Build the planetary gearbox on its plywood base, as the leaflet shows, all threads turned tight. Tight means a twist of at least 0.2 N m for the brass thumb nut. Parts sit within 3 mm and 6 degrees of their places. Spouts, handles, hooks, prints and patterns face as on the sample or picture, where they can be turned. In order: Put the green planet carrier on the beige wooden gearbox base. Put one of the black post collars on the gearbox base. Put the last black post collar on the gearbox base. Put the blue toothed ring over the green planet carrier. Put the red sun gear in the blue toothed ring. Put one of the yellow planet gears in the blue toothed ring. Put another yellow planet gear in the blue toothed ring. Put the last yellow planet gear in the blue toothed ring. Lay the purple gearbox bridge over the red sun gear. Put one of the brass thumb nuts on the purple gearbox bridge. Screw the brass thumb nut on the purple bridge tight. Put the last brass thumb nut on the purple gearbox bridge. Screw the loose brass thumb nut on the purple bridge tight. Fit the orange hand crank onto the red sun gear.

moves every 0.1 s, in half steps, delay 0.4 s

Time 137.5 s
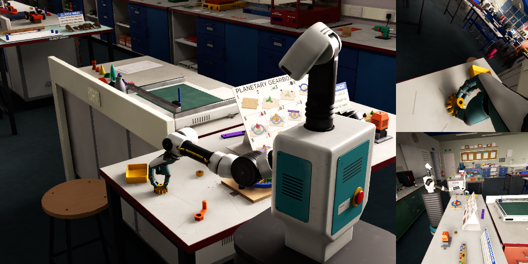C523 R459717638500600500409500542017t515531624i524563625m507563625r490540564l479539558e536669572

Rm500496499r500500497l500500498
R503488497500502500500l500500498
R507470498500504500500t500507498r500501497l500501498
R518452502498510499500
R538448506496520499500
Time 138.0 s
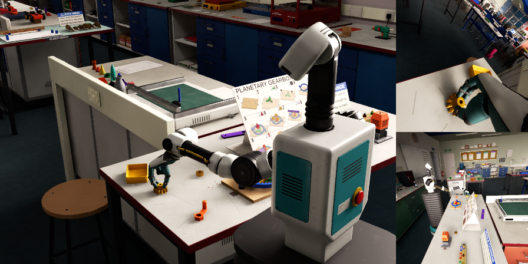C523 R459717638500600500409500542016t515532624i523562624m506562624r490540561l479540555e536669572

R559446513494530498500r500501499l500501498
R570442517494536498500
R577436517494538500500
R583432517496538501500r499501499
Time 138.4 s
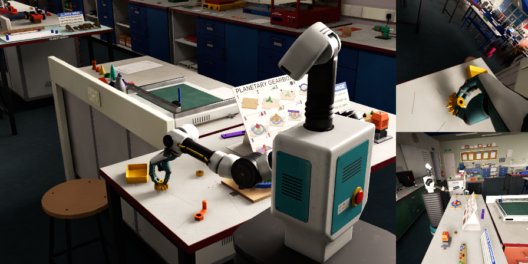C523 R462711638500600499412501547016t515532624i523562624m506562625r490541558l479541553e537672571

R584424515497536503500
R580418514498532506500
R580414512500530506500
R577416509503528505500
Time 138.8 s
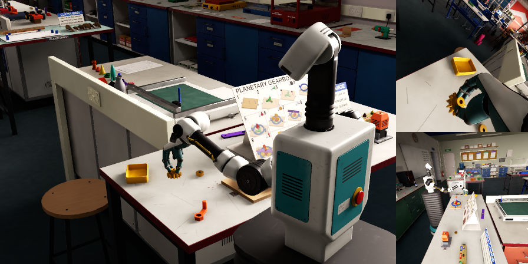C523 R476699642499600495426503568016t515532624i523562624m506562625r490542557l478542551e542677571

R578416507506528506500
R580416507508526507500
R585424505508528507500
R593436505507530504500
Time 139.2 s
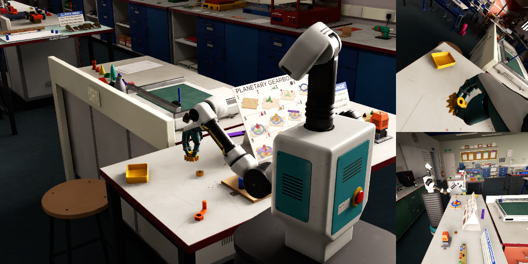C523 R495681645493600495446500584016t515532624i523562624m506562625r490542556l478542551e547680574

R598458503506532502500
R602482502504534499500
R601512500503536497500
R597536500500538494500
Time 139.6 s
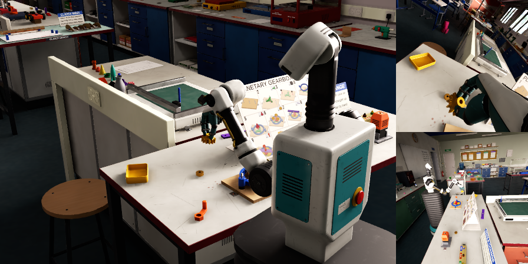C523 R513666647488599503465492593016t515532624i523562624m506562625r490542556l478542551e553681579

R590556500498536493500
R585566499496534494500
R580572499494534494500
R577576498492534493500t499507498m500495498r500501499
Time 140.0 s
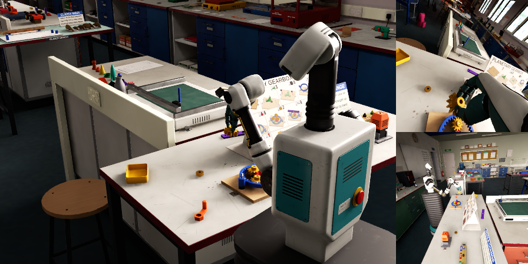C523 R534668648490599508490491599016t515532624i523562624m506562625r490542556l478542551e565687581

R570576498492530493500
R562570497493526496500
R553560499495524496500
R544548500495520496500
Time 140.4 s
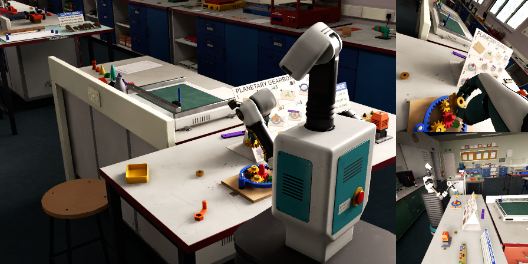C523 R551684648496600506514495599016t515532624i523562624m506562625r490542556l478542551e583695578

R532536498494514498500
R521524499496510499500
R511514497
hold
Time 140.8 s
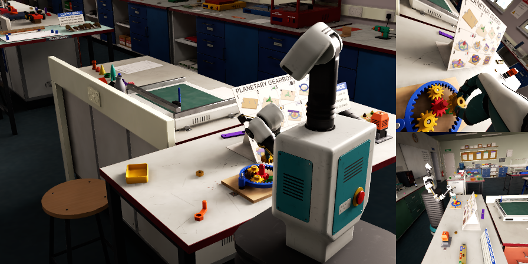C523 R562696648499600502529498596016t514532624i523562624m506562625r490543556l478542551e597697575

R501498498
hold
hold
hold
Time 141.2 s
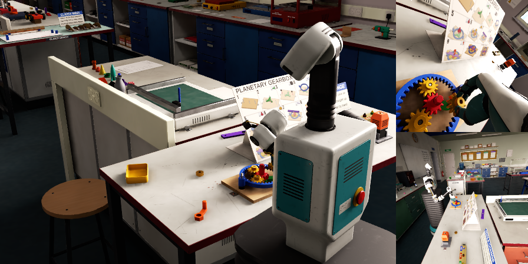C523 R566701648500600500535500594016t514532624i523562624m506562625r490543556l478542551e601698575

hold
R496496499
hold
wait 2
R499500497
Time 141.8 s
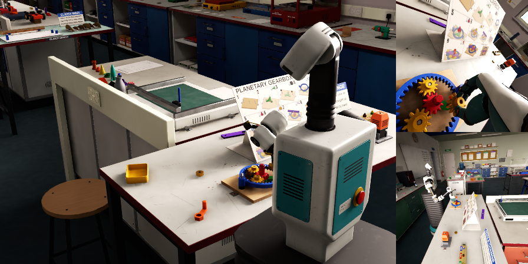C523 R566701648500600500535500594016t514532624i523562624m506562625r490543556l478542551e601697575

R499502497
R498504499500502500500
R498504499
R498504499
R498504499
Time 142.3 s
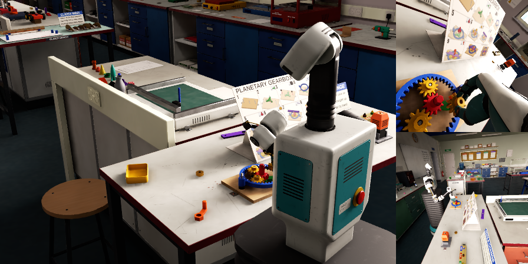C523 R566701648500600500535500594016t514532624i523562624m506562625r490543556l478542551e601698575

R498506499
R498508499
R501508498
R501508498
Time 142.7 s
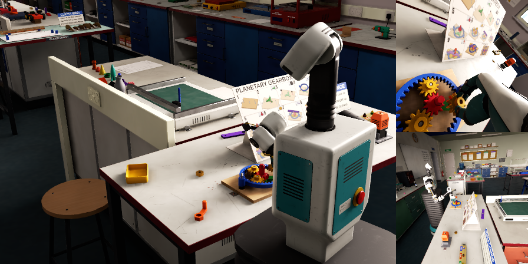C523 R566703649500600500536500593016t514532624i523562624m506562625r490543556l478542551e601698574

R501508498t501506499i500497500m500494498
R499508497
R499508497
R499510497t500509498i500497499
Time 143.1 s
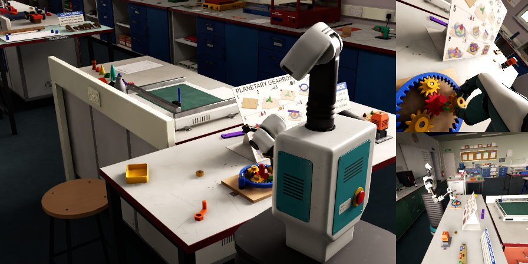C523 R566705649500600500535500594016t514532624i523562624m506562625r490543556l478542551e602698573

R499510497
R499510497
R499506497
R499508497
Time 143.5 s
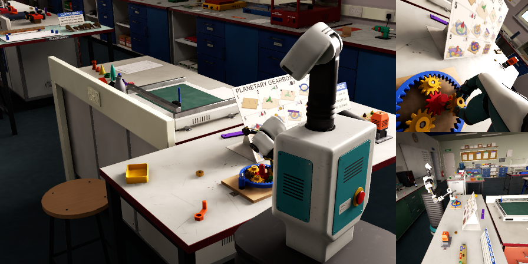C523 R566707649500600500535500594016t514531624i523561625m506561624r490543556l478542551e602699572

R499506497
hold
hold
Rt501507498m500495498
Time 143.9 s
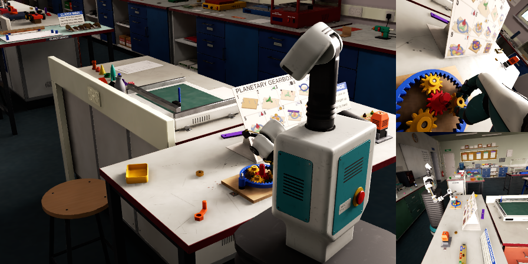C523 R566710649500600500535500593015t514531624i524561625m506561625r490543556l478542551e602700571

Rt500502500i500499500m500498500
Rt500499500i500501500m500501500
Rt500497500i500503500m500503500
Rt500495500i500505500m500505500
Rt500493500i500507500m500507500r500498504l500498504
Rt501493500r500499504l500499503
Ri500504501r500498507l501498506
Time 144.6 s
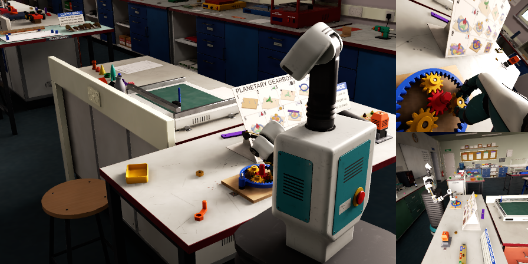C523 R566711649500600500535500593018t514530624i524563625m506563625r490543556l478542551e602700571

Rt501498500
Rt500501500r500500504l500500503
Rt500502500i500501500m500501501r500500502l500500502
Rm500501501r500500502l500500502
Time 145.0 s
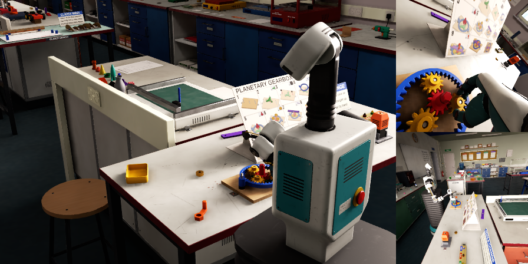C523 R566711649500600500535500593032t515522624i524569625m506569625r490541560l478540554e602700571

hold
Rm500502501r500500502
hold
R501496498
R501484498
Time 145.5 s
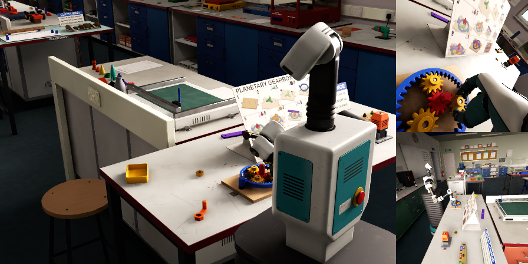C523 R566711649500600500535500593031t515524624i524570625m506569625r490541565l478539559e602700571

R498468499i500499500
R498454499
R498450499m500499499
R499456497
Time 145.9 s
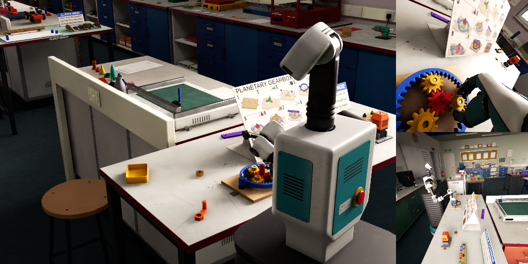C523 R566710649500600500535500593032t515524624i524570625m506570626r490541566l478539559e602700571

R499464497
R499478497
R499490497
hold
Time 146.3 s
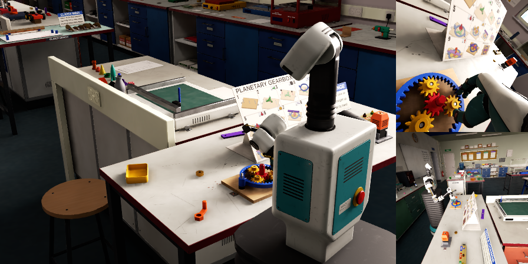C523 R566701649500600500536500593031t515524624i524569625m506570625r490541566l478539559e601697575

hold
Rt500499500i500502500m500499500
Rt500492501i499511502m499492496
Rt499479502i496524502m499481479
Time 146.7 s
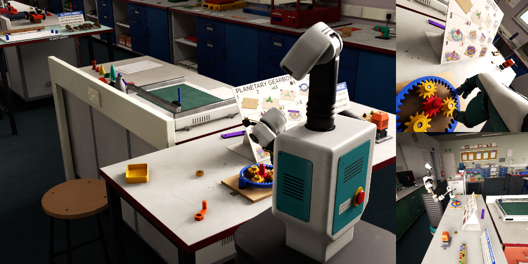C523 R566699649500600500535500594031t515524624i524569625m506569625r490541566l478539559e600697576

Rt500470500i493530499m499475460
Rt500472497i493524496m500484458
Ri498513496m501494472
Ri497505498m501500488
Rm501500496
Rm500500498
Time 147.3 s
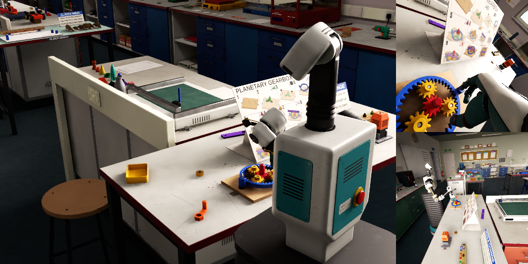C523 R566699649500600500535500593057t515500626i519597627m505546595r490541566l478539559e600697576

hold
hold
hold
hold
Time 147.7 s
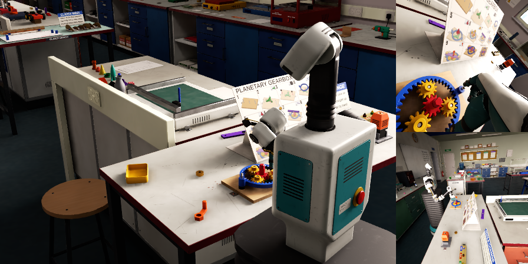C523 R566699649500600500535500593072t515488623i515605624m506544574r490541566l478539559e600697576

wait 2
R505484510504498499500t500514502i500492502
R512470521508496496500t500517500i500488502
R520454534513494492500t500516497i500488501
R524446544516492490500t500511491i500494499
R529436552518490489500t501511484
R534430557519490487500t501509486i500494489
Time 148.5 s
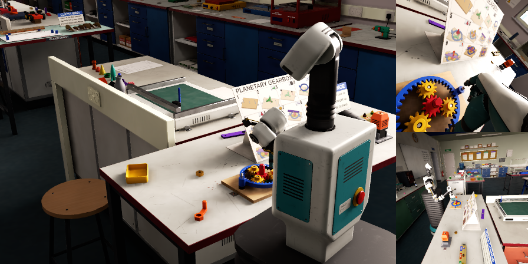C523 R567696651501600502534497594057t515499624i515596626m506544574r490541566l478539559e602695578

R535426560521490486500t500505492i500490484
R535426560523490489500t500502497i501490483
R535426560523490489500t500503499i500501502
R537426561523492489500t500506499i500499505m500500498r500500498l501500499
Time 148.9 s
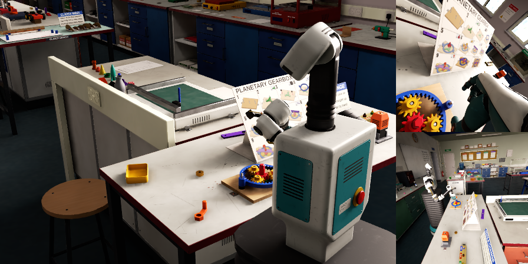C523 R573686661507599513528486595039t516513613i515589625m506544574r490541566l478539559e607689586

R536426558524492491500t500500499i500499498m501500500r500499500l501500500
R536426558524490491500t500502500i501492492m500500499r500500499
R537426561524490491500t500504499i501491492m500500497r500500497l500500498
R535428560524492491500t500498500i500500497m500500501r500500501l500500501
